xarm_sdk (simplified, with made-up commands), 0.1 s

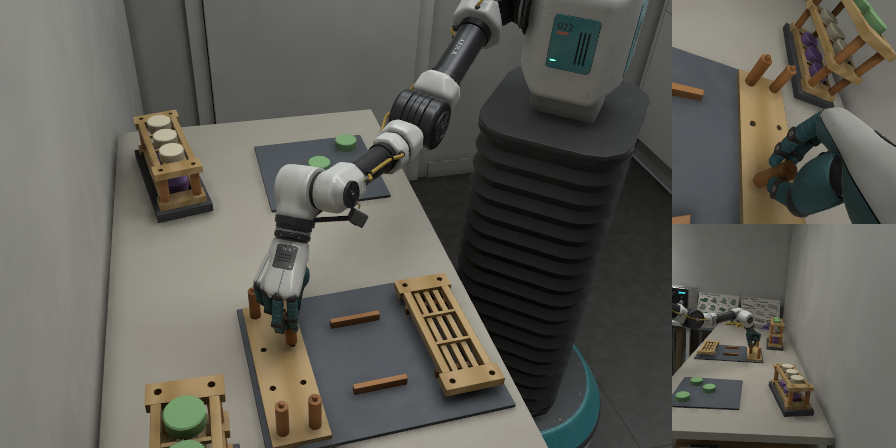R 722 -254 74, 6 1 -100, 97 23 6, 10, tips 15 33 124, 24 56 125, 5 60 125, -10 40 60, -21 40 54. Base. Camera 1416 190 912, -70 -37 -61, -47 88 1
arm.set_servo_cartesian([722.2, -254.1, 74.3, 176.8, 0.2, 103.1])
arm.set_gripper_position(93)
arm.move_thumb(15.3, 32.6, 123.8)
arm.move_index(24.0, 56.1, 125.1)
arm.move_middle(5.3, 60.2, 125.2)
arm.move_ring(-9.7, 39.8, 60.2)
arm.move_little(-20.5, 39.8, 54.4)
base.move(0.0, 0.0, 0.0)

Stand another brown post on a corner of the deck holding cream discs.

arm.set_servo_cartesian([708.5, -266.1, 92.2, 176.8, 0.2, 103.1])
arm.set_gripper_position(0)
arm.move_thumb(17.0, 49.1, 118.1)
arm.move_index(22.2, 48.8, 122.1)
arm.move_middle(5.3, 51.5, 121.5)
arm.move_ring(-9.9, 39.8, 58.4)
arm.move_little(-20.4, 39.7, 52.7)
base.move(0.1, 0.1, 0.0)
